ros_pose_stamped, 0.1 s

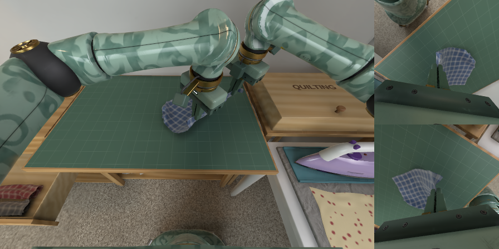R 566 -157 981, 11 8 -99, -76 -64 -14, 2. L 457 -27 978, 10 8 -99, 76 64 13, 2. Base. Head 0 52. Camera 177 0 1283, 62 0 -78, 0 -100 0
right_pose: {position: {x: 0.5661, y: -0.1573, z: 0.9806}, orientation: {x: -0.904, y: 0.422, z: -0.032, w: 0.060}}
right_gripper: {position: 0.0020}
left_pose: {position: {x: 0.4565, y: -0.0275, z: 0.9776}, orientation: {x: 0.423, y: 0.904, z: 0.057, w: 0.031}}
left_gripper: {position: 0.0020}
base: {forward: 0.0000, left: 0.0000, turn_left: 0.000}
head: {pan: 0.002, tilt: 0.901}

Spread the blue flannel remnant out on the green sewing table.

right_pose: {position: {x: 0.5485, y: -0.1496, z: 1.0029}, orientation: {x: -0.886, y: 0.457, z: -0.038, w: 0.070}}
right_gripper: {position: 0.0010}
left_pose: {position: {x: 0.4500, y: -0.0117, z: 1.0000}, orientation: {x: 0.458, y: 0.886, z: 0.065, w: 0.033}}
left_gripper: {position: 0.0025}
base: {forward: 0.0002, left: -0.0001, turn_left: 0.000}
head: {pan: 0.002, tilt: 0.902}
